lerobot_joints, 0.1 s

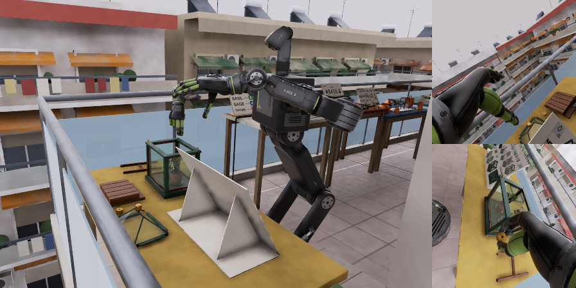R joints 90 62 -97 102 113 -54 -43, 461 -213 204, 0 0 -100, 29 96 0, 17, tips 15 33 124, 24 65 125, 6 64 125, -10 43 56, -22 41 51. L joints 76 83 -56 110 84 -35 21, 534 331 442, 54 -31 -78, -78 16 -60, 96, tips 15 12 123, 21 -106 124, 4 -106 125, -13 -107 122, -28 -104 102. Torso joints 457. Base. Camera 765 1294 609, -30 -91 -29, -95 31 3
{"right_j1.pos": 90.0, "right_j2.pos": 61.7, "right_j3.pos": -96.7, "right_j4.pos": 101.5, "right_j5.pos": 113.2, "right_j6.pos": -53.8, "right_j7.pos": -42.9, "right_grip.pos": 18, "right_thumb_x.pos": 15.0, "right_thumb_y.pos": 32.7, "right_thumb_z.pos": 123.9, "right_index_x.pos": 24.1, "right_index_y.pos": 65.3, "right_index_z.pos": 125.3, "right_middle_x.pos": 6.1, "right_middle_y.pos": 64.1, "right_middle_z.pos": 124.7, "right_ring_x.pos": -10.0, "right_ring_y.pos": 43.1, "right_ring_z.pos": 56.0, "right_little_x.pos": -21.7, "right_little_y.pos": 41.5, "right_little_z.pos": 51.3, "left_j1.pos": 75.9, "left_j2.pos": 82.9, "left_j3.pos": -56.2, "left_j4.pos": 110.3, "left_j5.pos": 83.5, "left_j6.pos": -35.2, "left_j7.pos": 20.9, "left_grip.pos": 100, "left_thumb_x.pos": 15.0, "left_thumb_y.pos": 12.0, "left_thumb_z.pos": 123.1, "left_index_x.pos": 21.1, "left_index_y.pos": -105.7, "left_index_z.pos": 124.2, "left_middle_x.pos": 4.0, "left_middle_y.pos": -106.2, "left_middle_z.pos": 125.3, "left_ring_x.pos": -12.5, "left_ring_y.pos": -106.9, "left_ring_z.pos": 121.5, "left_little_x.pos": -28.1, "left_little_y.pos": -104.4, "left_little_z.pos": 102.2, "t1.pos": 457.3, "forward.pos": 0.0, "left.pos": 0.0, "turn_left.pos": 0.0}

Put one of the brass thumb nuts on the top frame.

{"right_j1.pos": 92.6, "right_j2.pos": 56.0, "right_j3.pos": -93.5, "right_j4.pos": 100.3, "right_j5.pos": 116.0, "right_j6.pos": -59.6, "right_j7.pos": -43.9, "right_grip.pos": 2, "right_thumb_x.pos": 17.0, "right_thumb_y.pos": 48.5, "right_thumb_z.pos": 118.4, "right_index_x.pos": 22.9, "right_index_y.pos": 56.9, "right_index_z.pos": 122.5, "right_middle_x.pos": 6.1, "right_middle_y.pos": 56.8, "right_middle_z.pos": 122.0, "right_ring_x.pos": -10.3, "right_ring_y.pos": 42.5, "right_ring_z.pos": 56.1, "right_little_x.pos": -21.2, "right_little_y.pos": 41.1, "right_little_z.pos": 51.7, "left_j1.pos": 75.9, "left_j2.pos": 82.9, "left_j3.pos": -56.2, "left_j4.pos": 110.3, "left_j5.pos": 83.6, "left_j6.pos": -35.2, "left_j7.pos": 20.9, "left_grip.pos": 100, "left_thumb_x.pos": 15.0, "left_thumb_y.pos": 11.9, "left_thumb_z.pos": 123.1, "left_index_x.pos": 21.1, "left_index_y.pos": -105.6, "left_index_z.pos": 124.2, "left_middle_x.pos": 4.0, "left_middle_y.pos": -106.2, "left_middle_z.pos": 125.3, "left_ring_x.pos": -12.6, "left_ring_y.pos": -106.9, "left_ring_z.pos": 121.5, "left_little_x.pos": -28.1, "left_little_y.pos": -104.4, "left_little_z.pos": 102.2, "t1.pos": 457.4, "forward.pos": 0.0, "left.pos": 0.1, "turn_left.pos": 0.0}
